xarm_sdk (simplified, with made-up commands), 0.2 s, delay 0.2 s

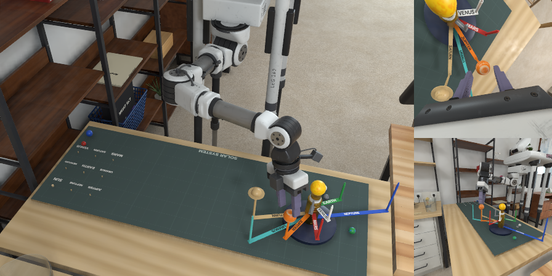R 786 307 199, 19 20 -96, 65 71 28, 47. Base. Camera 1542 305 1086, -72 -21 -66, -29 96 0
arm.set_servo_cartesian([785.5, 307.3, 198.9, 163.9, 0.2, 137.4])
arm.set_gripper_position(366)
base.move(0.0, 0.0, 0.0)

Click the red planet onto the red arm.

arm.set_servo_cartesian([763.6, 234.1, 220.9, 165.2, -1.0, 132.9])
arm.set_gripper_position(243)
base.move(0.0, 0.1, 0.0)
